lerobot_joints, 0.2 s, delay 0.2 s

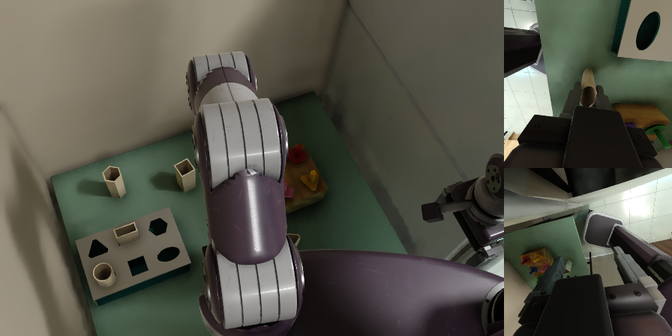R joints -14 -6 41 137 0 7 79, 229 -147 313, 0 0 -100, -91 -42 0, 94. L joints 14 50 59 99 0 -28 98, 223 229 73, 0 0 -100, 93 37 0, 28. Torso joints 891. Base. Camera -141 208 1175, 48 -1 -88, 7 -100 5
{"right_j1.pos": -13.7, "right_j2.pos": -6.0, "right_j3.pos": 41.3, "right_j4.pos": 137.3, "right_j5.pos": -0.1, "right_j6.pos": 7.1, "right_j7.pos": 79.1, "right_grip.pos": 100, "left_j1.pos": 13.8, "left_j2.pos": 49.9, "left_j3.pos": 58.6, "left_j4.pos": 99.2, "left_j5.pos": -0.1, "left_j6.pos": -27.9, "left_j7.pos": 98.2, "left_grip.pos": 30, "t1.pos": 890.7, "forward.pos": 0.0, "left.pos": 0.0, "turn_left.pos": 0.0}

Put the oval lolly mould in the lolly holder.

{"right_j1.pos": -13.8, "right_j2.pos": -6.0, "right_j3.pos": 41.4, "right_j4.pos": 137.4, "right_j5.pos": -0.1, "right_j6.pos": 7.1, "right_j7.pos": 79.1, "right_grip.pos": 100, "left_j1.pos": 15.4, "left_j2.pos": 43.3, "left_j3.pos": 57.9, "left_j4.pos": 105.3, "left_j5.pos": -0.1, "left_j6.pos": -26.7, "left_j7.pos": 97.1, "left_grip.pos": 19, "t1.pos": 890.7, "forward.pos": 0.0, "left.pos": -0.1, "turn_left.pos": 0.0}
